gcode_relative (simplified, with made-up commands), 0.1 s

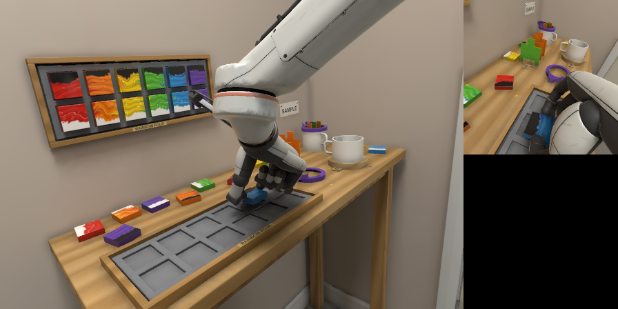R 536 54 33, 40 14 -91, 32 -95 0, 26, tips 24 33 155, 24 97 157, 9 64 90, -15 59 81, -31 59 73. Base. Camera 44 326 280, 87 -42 -26, -45 -89 -10

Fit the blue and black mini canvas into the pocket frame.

G91 G1 X1.1 Y-0.1 Z4.7 A0.0 B0.0 C-0.8 S10.9
